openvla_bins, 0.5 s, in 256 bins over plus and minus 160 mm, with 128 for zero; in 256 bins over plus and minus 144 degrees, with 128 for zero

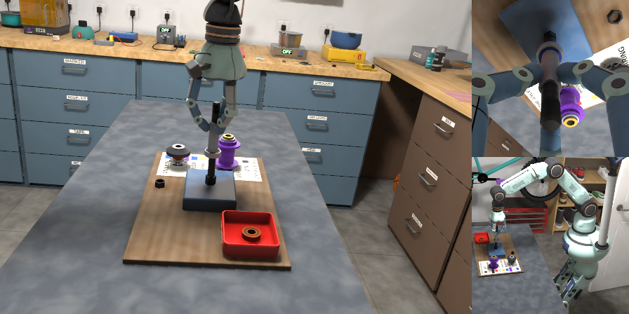R -39 -60 757, -10 91 39, -55 -38 74, 14, tips 0 -15 146, 13 7 146, -13 8 146. Base. Camera 1271, 9 -91 -40

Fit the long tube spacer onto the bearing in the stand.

129 122 125 128 128 128 38 128 122 130 135 132 130 121 133 130 128 128 128
